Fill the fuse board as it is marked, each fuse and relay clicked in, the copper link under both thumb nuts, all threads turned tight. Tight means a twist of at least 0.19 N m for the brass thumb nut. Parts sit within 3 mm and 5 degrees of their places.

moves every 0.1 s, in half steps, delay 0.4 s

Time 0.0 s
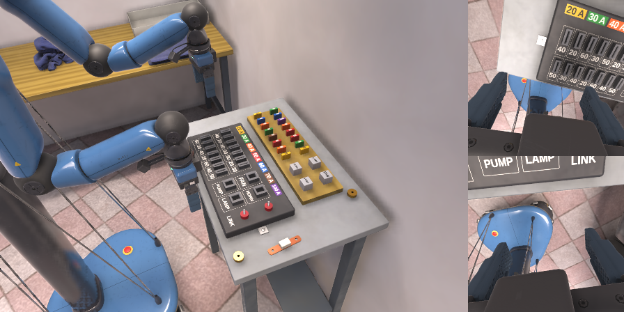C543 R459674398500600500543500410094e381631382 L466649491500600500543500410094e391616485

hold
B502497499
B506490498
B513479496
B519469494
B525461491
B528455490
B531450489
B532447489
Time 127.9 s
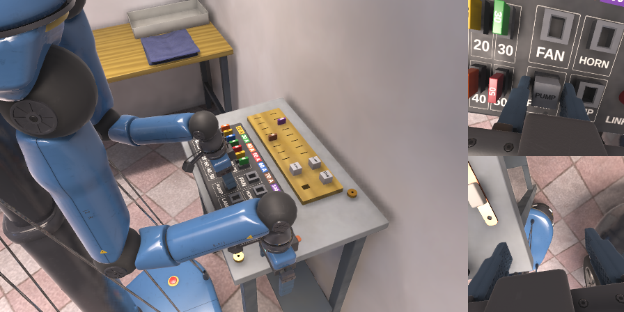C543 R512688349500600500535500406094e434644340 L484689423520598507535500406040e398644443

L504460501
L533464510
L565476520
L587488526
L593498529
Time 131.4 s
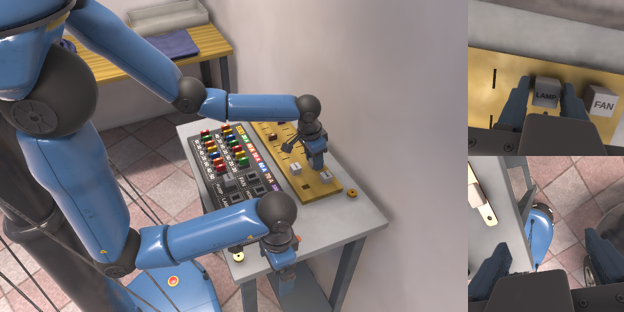C543 R513688349500600500535500406094e434644340 L552695444520598507535500406040e462623441

hold
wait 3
L498480500
L495458497
L479446488
L454446474
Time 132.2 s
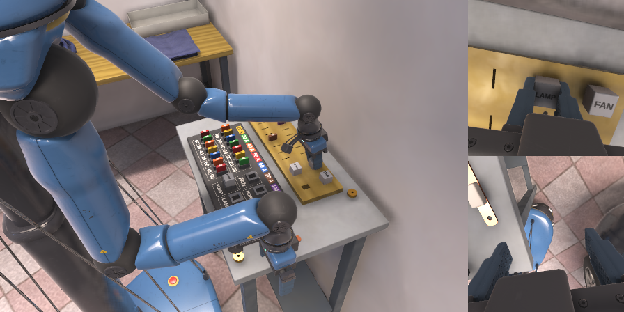C543 R512688349500600500535500406094e434644340 L552695444520598507535500406028e462623441

L431464463
L415484453
L411496450
L411500450
L410502448
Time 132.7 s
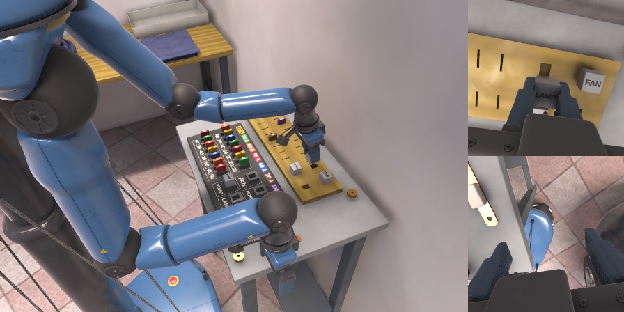C543 R513688349500600500535500406094e434644340 L547684441520598507535500406028e455628440

L410502448
L411500450
L411500450
L413500452
L418500455
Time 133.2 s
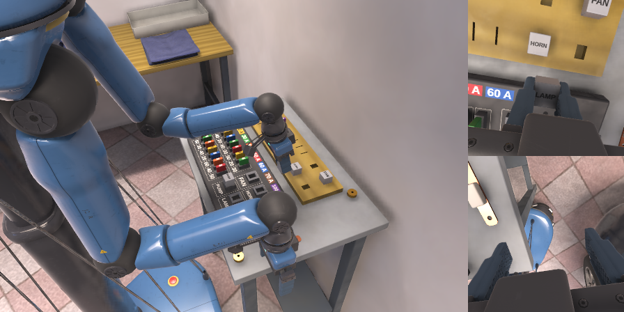C543 R512688349500600500535500406094e434644340 L526682429520598507535500406028e434639436

L431500461
L445502468
L463506477
L477510486
L489506494
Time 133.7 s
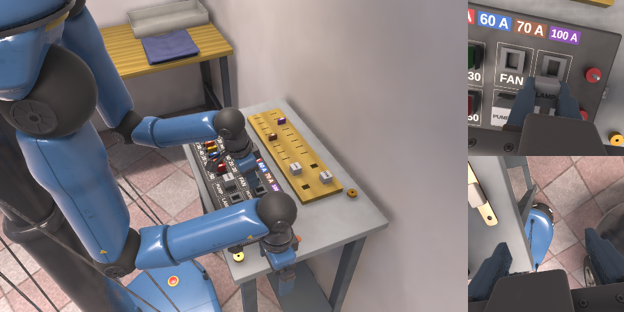C543 R512688349500600500535500406094e434644340 L499682415520598508535500406028e415644437

hold
L500500500
hold
hold
L500504500
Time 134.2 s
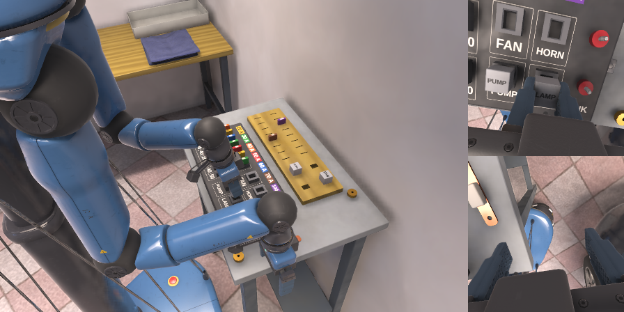C543 R512688349500600500535500406094e434644340 L489683409520598507535500406028e408644439

L500512500
L500518500
L500518500
L500516500
L500518500
L500522500
L500524500
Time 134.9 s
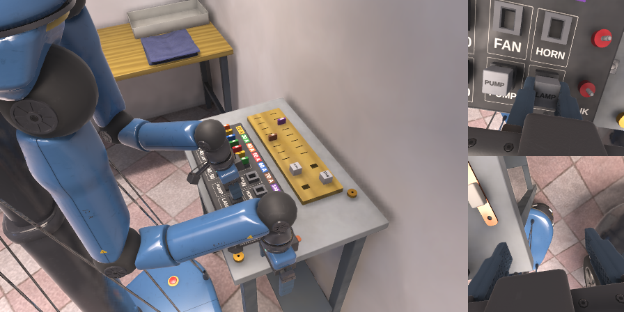C543 R512688349500600500535500406094e434644340 L490686409520598507535500406028e408644439

L500526500
L500530500
L500534500
L500538502
hold
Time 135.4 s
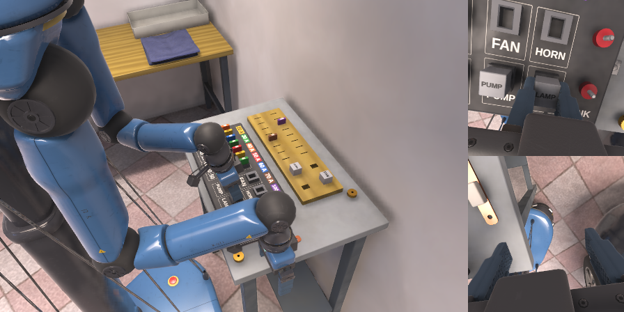C543 R512688349500600500535500406094e434644340 L489687409520598508535500406028e407644439

hold
L500516500
L500504500498500502512
L500502500
L500500500
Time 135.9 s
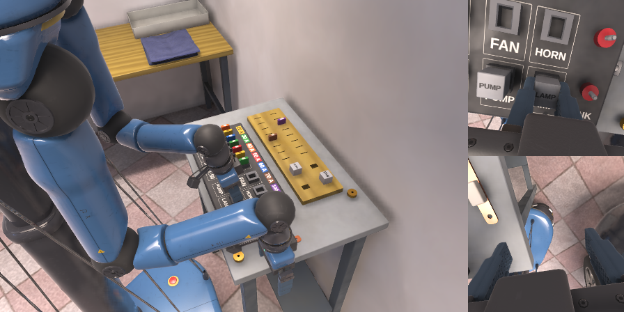C543 R512688349500600500535500406094e434644340 L489688409521598508535500406028e407644439

hold
hold
hold
hold
L500480500
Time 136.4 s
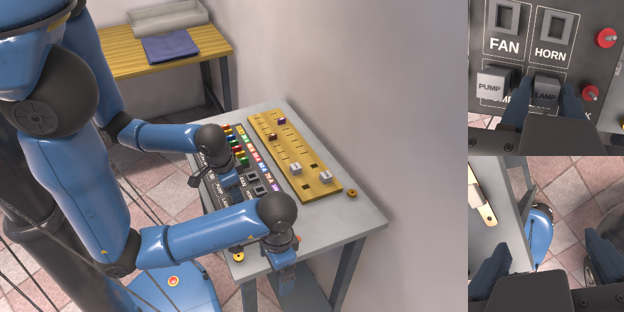C543 R513688349500600500535500406094e434644340 L490688409520598507535500406040e407645440

L506462501
L534464510
L565476518
L584488524
L595496526
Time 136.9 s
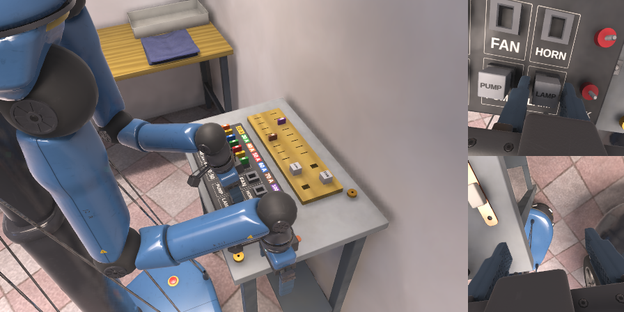C543 R513688349500600500535500406094e434644340 L489687409520598507535500406040e407644439

L597500528
L597498528
L595498528
L597498526
L597500526
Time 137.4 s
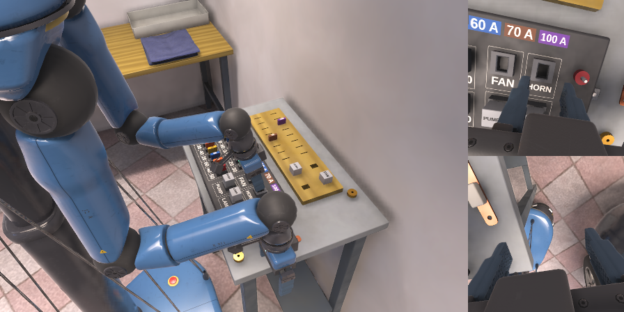C543 R512688349500600500535500406094e434644340 L507681414519598507535500406040e422642435

L597500526
L593500527
L586504524
L569514519
L552522514
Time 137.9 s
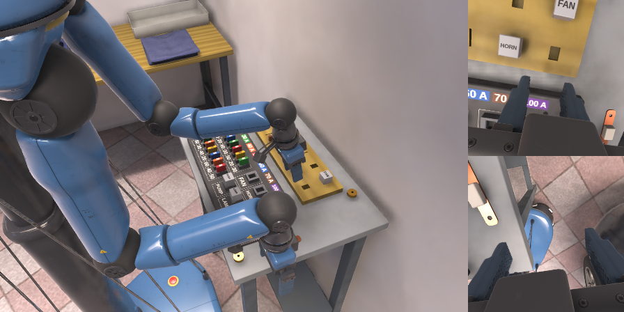C543 R512688349500600500535500406094e434644340 L534681421519598507535500406040e445633433

L530528506
L513526502
L502516500
hold
hold
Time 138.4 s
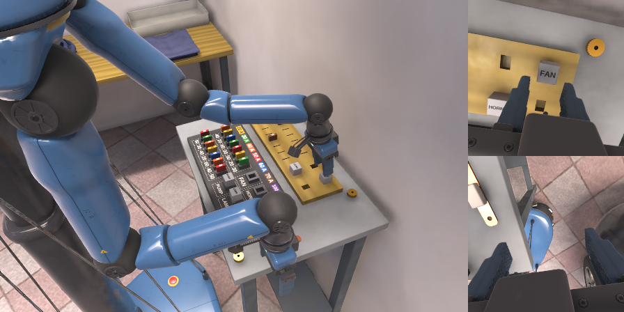C543 R513688349500600500535500406094e434644340 L556684427519598507535500406040e465619433

hold
L500514500
L502528502
L502530502
L502524500
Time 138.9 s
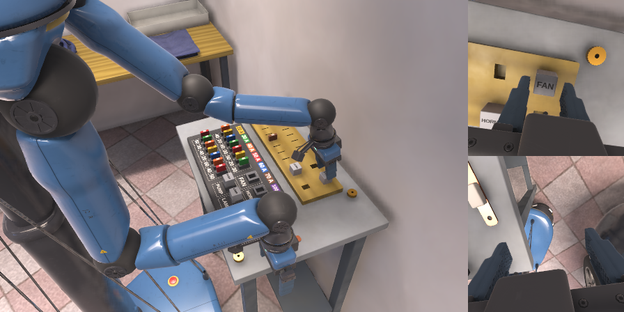C543 R512688349500600500535500406094e434644340 L557688427520598507535500406040e468617433

L500516500
L500508500
hold
hold
L500500500500500500460
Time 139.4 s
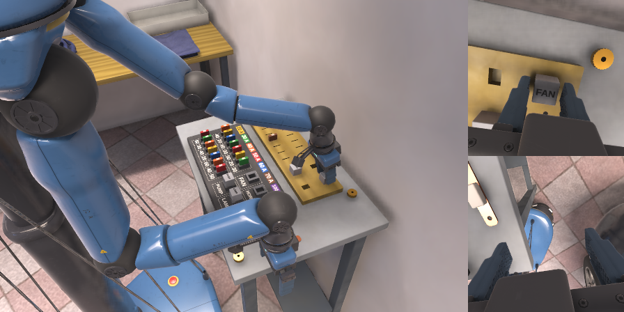C543 R513688349500600500535500406094e434644340 L558694428520598507535500406040e470614433

hold
hold
L500498500
hold
hold
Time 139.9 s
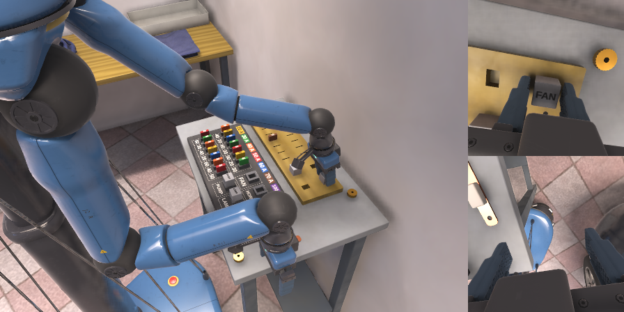C543 R512688349500600500535500406094e434644340 L558695428520598507535500406040e470614433

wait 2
L500480500
L496462501
L478450500
L455448501
L429462502
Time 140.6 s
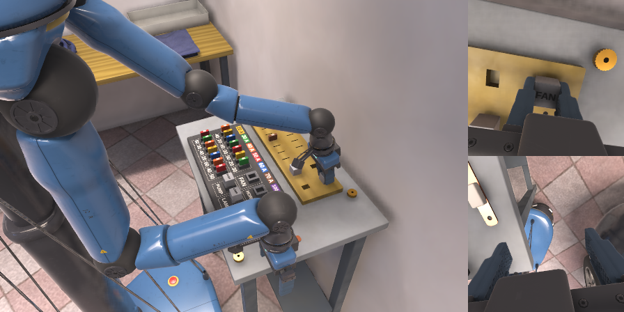C543 R512688349500600500535500406094e434644340 L558695428520598507535500406028e470614433

L409482504
L401494503
L403498503
L403502503
L403502503
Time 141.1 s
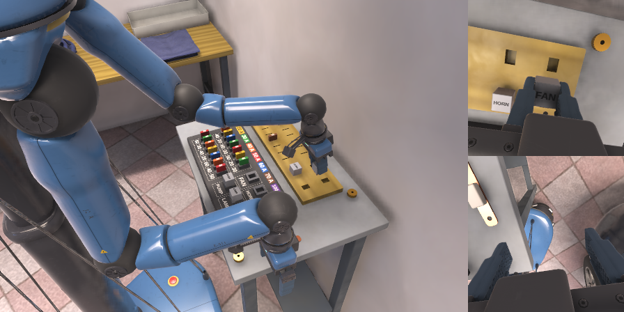C543 R513688349500600500535500406094e434644340 L549683428520598507535499406028e458626434

L405500502
L413500503
L425502503
L439502502
L460506502
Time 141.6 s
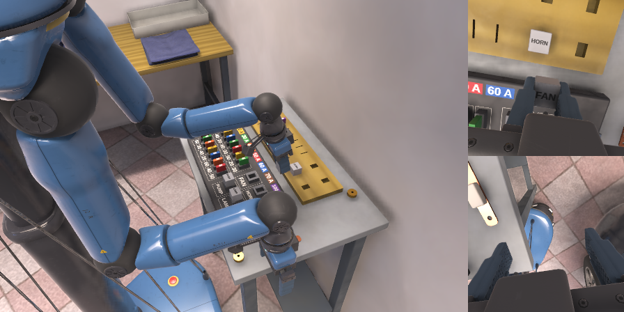C543 R513688349500600500535500406094e434644340 L522682429520598507535499406028e432639437

L476510501
L488506500
hold
hold
L502506500
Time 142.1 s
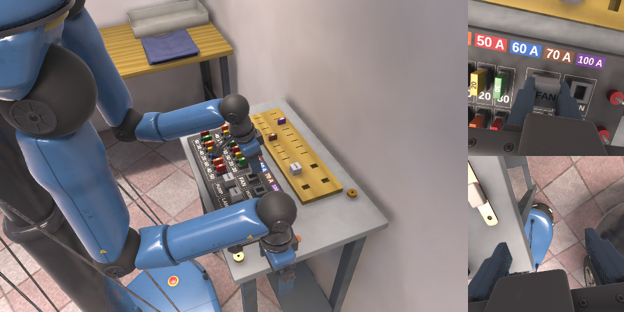C543 R512688349500600500535500406094e434644340 L503682430520598507535500406028e415644439

L500512498
L500516498
L500518500
L500516500
L500516500
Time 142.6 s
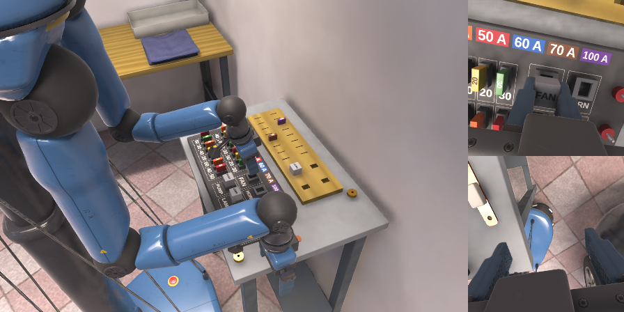C543 R512688349500600500535500406094e434644340 L502684430520598507535500406028e414644440

L500520500
L500524500
L500526500
L500530500
L500534500
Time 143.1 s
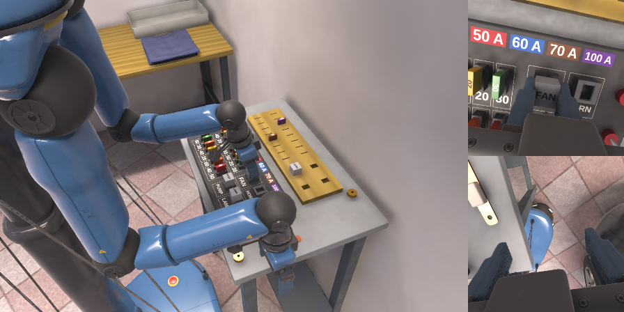C543 R512688349500600500535500406094e434644340 L502686430520598507535500406028e413644440

L500536500
L500536500
hold
hold
hold
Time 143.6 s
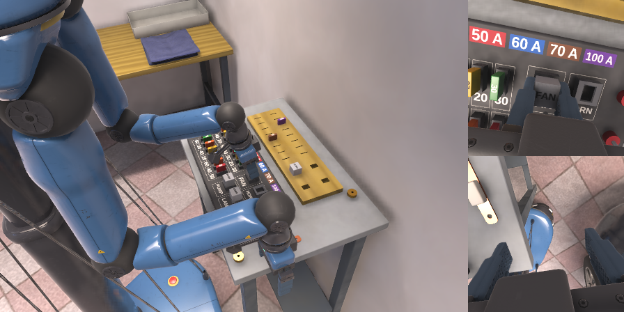C543 R512688349501600500535500406094e434644340 L502687430521597508535500406028e413644440

L500516500
L500504500498500502512
L500502500
L500500500
hold
hold
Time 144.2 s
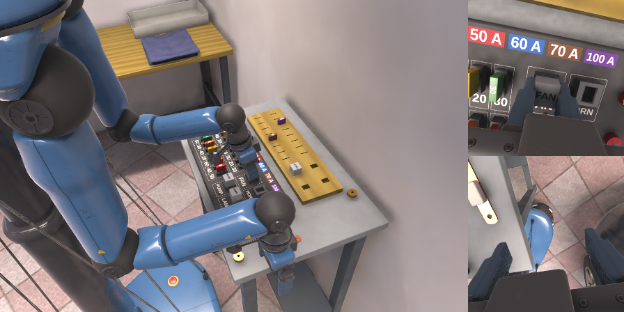C543 R512688349500600500535500406094e434644340 L502688430521598508535500406028e413644440

hold
hold
hold
L500482500
L504464501
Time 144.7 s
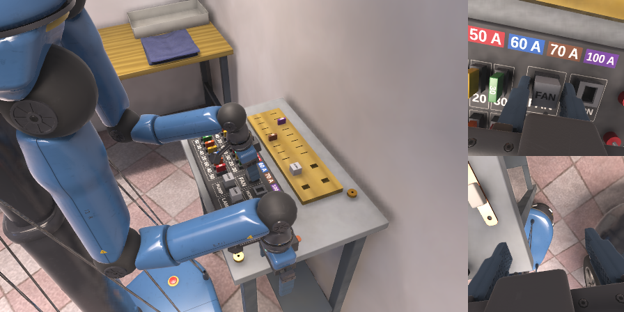C543 R512688349500600500535500406094e434644340 L502688430520598507535500406040e413644440

L530464506
L558474513
L579486519
L592494523
L592500521
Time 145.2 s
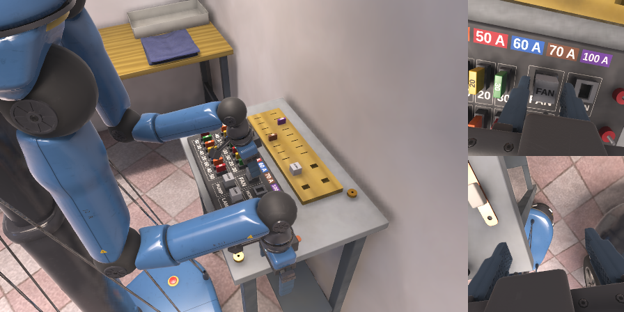C543 R512688349500600500535500406094e434644340 L503684430520598507535499406040e414644440

L583504520
L566514515
L549522511
L528528507
L513526504
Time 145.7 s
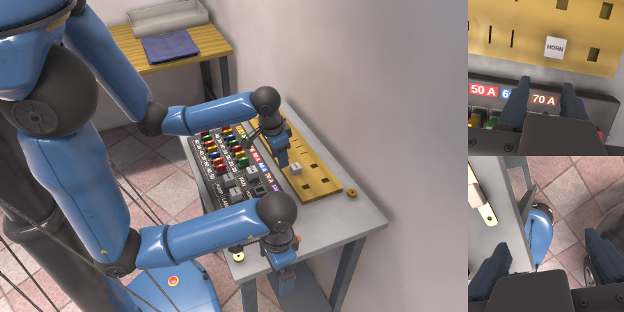C543 R513688349500600500535500406094e434644340 L526681435519598507535500406040e434639439

L504516501
hold
L498500500
hold
L500502500
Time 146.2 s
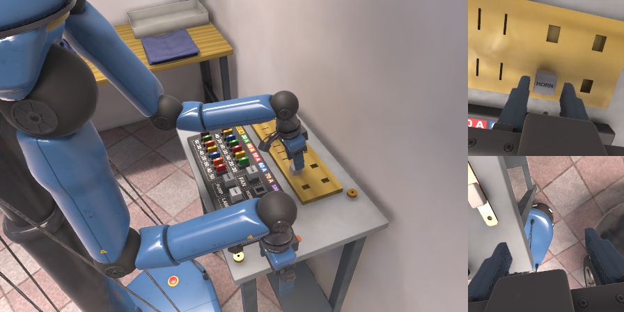C543 R513688349500600500535500406094e434644340 L536687438520598507535500406040e445634439

L500514500
L502526502
L500530502
L500524500
L498516500
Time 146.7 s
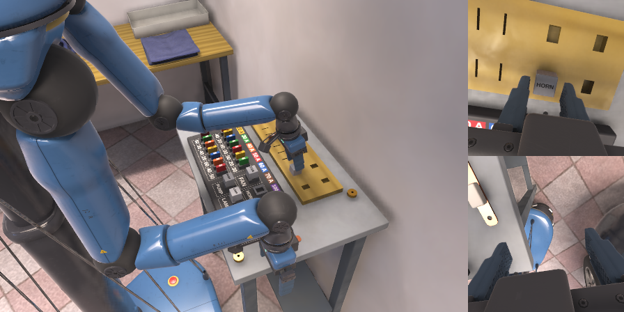C543 R512688349500600500535500406094e434644340 L536688438520598507535500406040e444634439

L500508500
L500504500
hold
hold
L500500500502500500460
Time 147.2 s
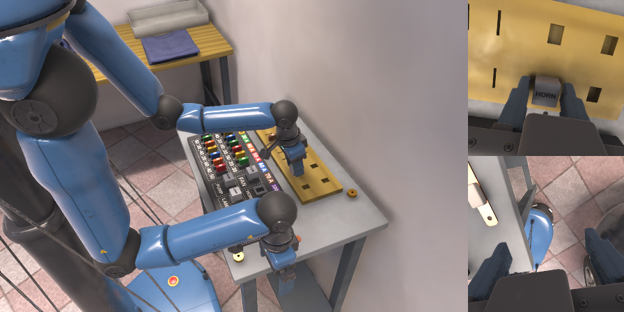C543 R513688349500600500535500406094e434644340 L536695438520598507535500406040e445634439

hold
hold
hold
hold
hold
hold
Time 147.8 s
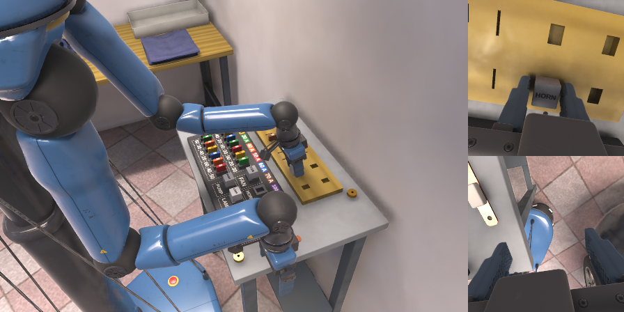C543 R512688349500600500535500406094e434644340 L536695438520598508535500406040e445634439

hold
L500480500
L495460497
L481448485
L462446471
L442462454
L428482443
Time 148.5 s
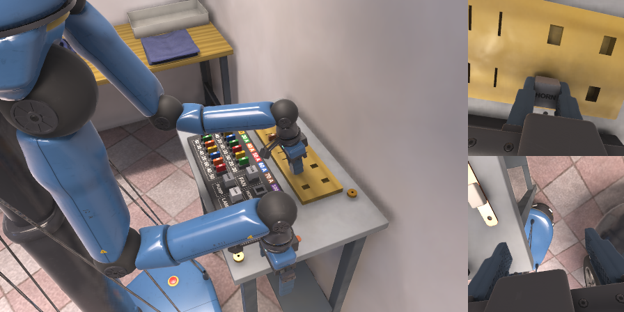C543 R513688349500600500535500406094e434644340 L536692438520598508535500406028e445634439

L423494442
L428498445
L437500451498502502500
L450502461
L466506472
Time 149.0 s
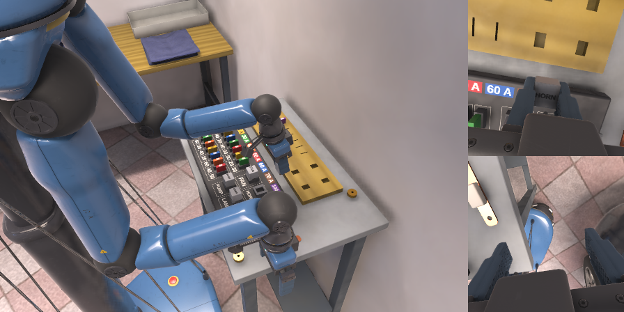C543 R512688349500600500535500406094e434644340 L522682427520598508535500406028e434639437

L478508482
L488506492
hold
hold
L502506500
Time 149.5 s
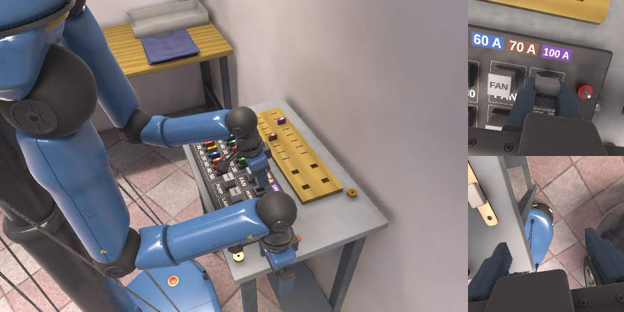C543 R512688349500600500535500406094e434644340 L508683416520598507534500406028e422642436

L502512500
L500516500
L500518500
L500516500
L500516500
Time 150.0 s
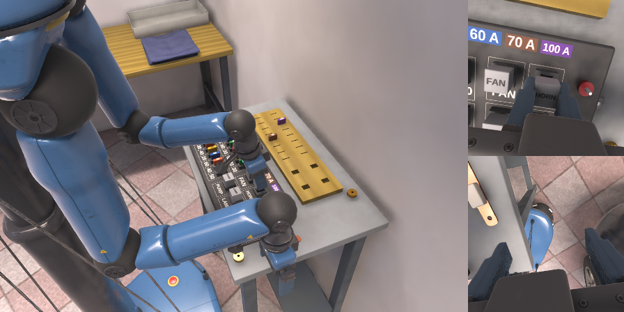C543 R512688349500600500535500406094e434644340 L507684416519598507534500406028e421642436

L500522500500500500500
L500524500
L498526500
L498530500
L500534500
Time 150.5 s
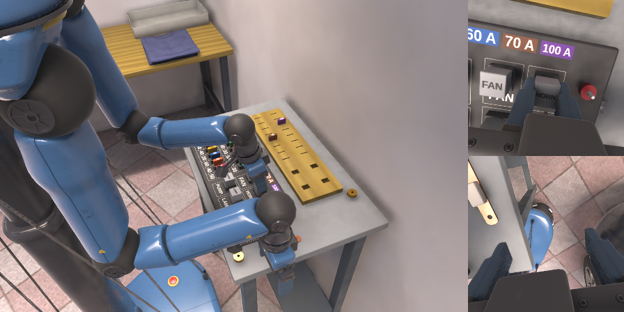C543 R512688349500600500535500406094e434644340 L507687416520598507534500406028e421642436

L500538500
hold
L500534500
hold
hold
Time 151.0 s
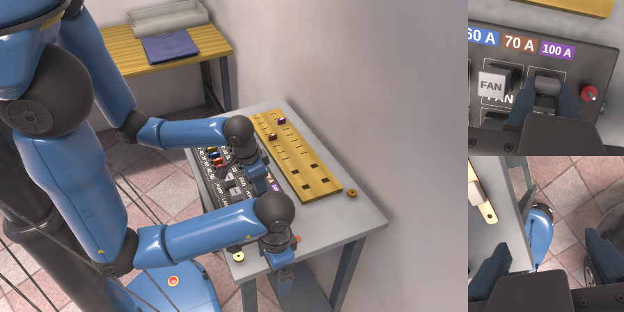C543 R512688349500600500535500406094e434644340 L507687416521597508534500406028e420642436

L500516500
L500504500498500502512
L500502500
hold
L498500500
hold
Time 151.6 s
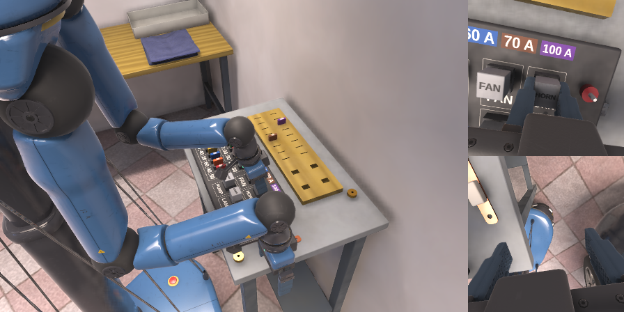C543 R512688349500600500535500406094e434644340 L507688416521597508534500406028e420643436

L498498500
hold
hold
hold
hold
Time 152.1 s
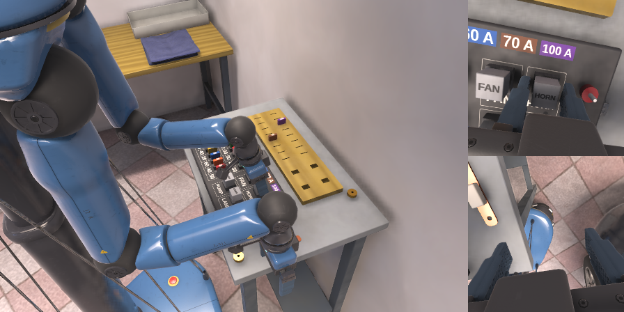C543 R512688349500600500535500406094e434644340 L507689416520598507534500406040e420643436

R503502516500498500460 L498480500
R509504533500496500460 L497460505
R516508550500496500460 L490460533
R520510561500496500500 L482470565
R522510569500494500460 L476478586
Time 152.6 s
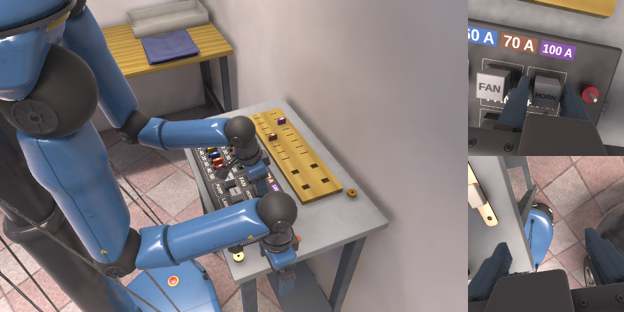C543 R513688349500600500535500406094e434644340 L507689416520598507534500406040e420643436

R522510571500494500469 L476482594
R519510564502494500500 L472486597
R516510550502494500500 L472486597
R510514531 L474484595
R505516515502496500500 L474484595
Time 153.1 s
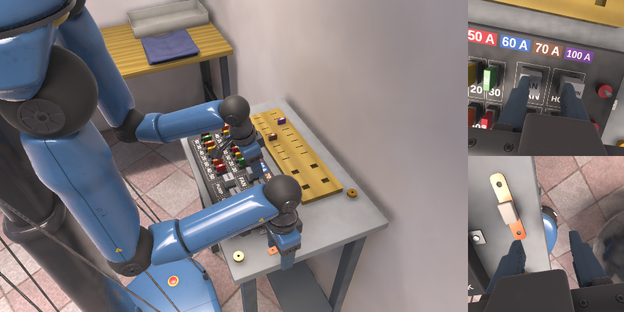C543 R517690363500600499539499408050e441644341 L504679428520598507534500406040e416643439

R501510506 L474484595
L472486595
L472486597
L474486597
L474484595
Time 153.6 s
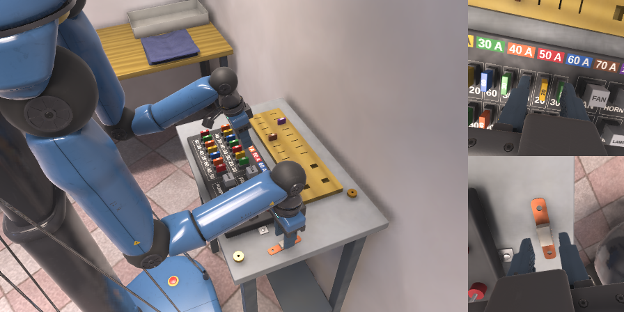C543 R521694374500600500542500409033e448644344 L497676452520598507534499406040e410644442

L476484594
L477486588
L478488576
L484490562
L487492547
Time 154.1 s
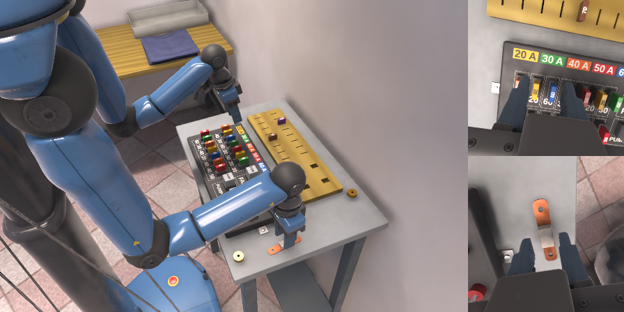C543 R521694375500600500543500410033e447644344 L490671479520598507534499406040e411644445

L493496526
hold
hold
hold
R500512500
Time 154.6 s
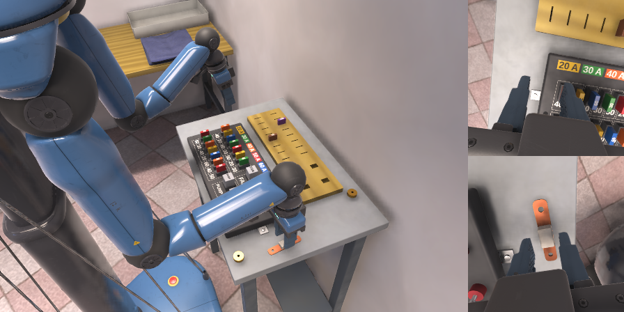C543 R521694375500600500543500410033e447644344 L484668501520598507534500406040e415643451

R500522500
R500524500
R500524500
R500516500
R500508500
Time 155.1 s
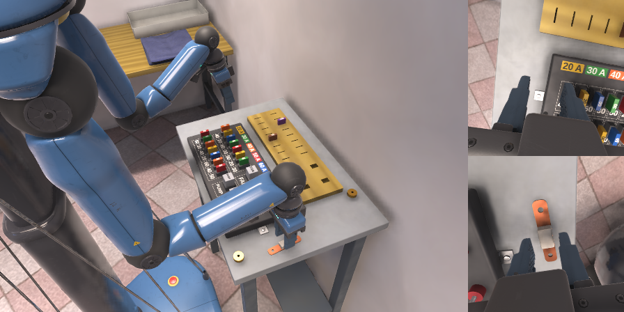C543 R521696375500600500543500410033e447644344 L484668502520598507534500406040e415643452

hold
R500500500
R500500500498500500467
hold
R500500500500500500500
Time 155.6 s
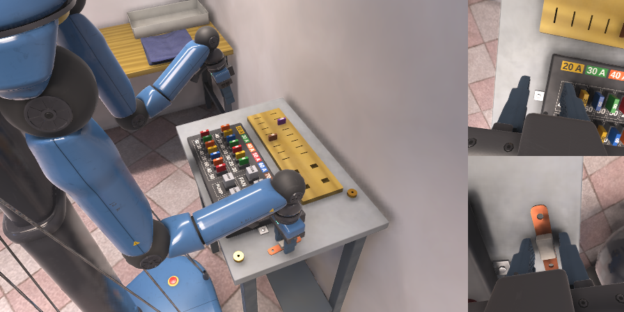C543 R521701375500600500543500410033e447644343 L484668502520598507534500406040e415643452

hold
hold
hold
hold
hold
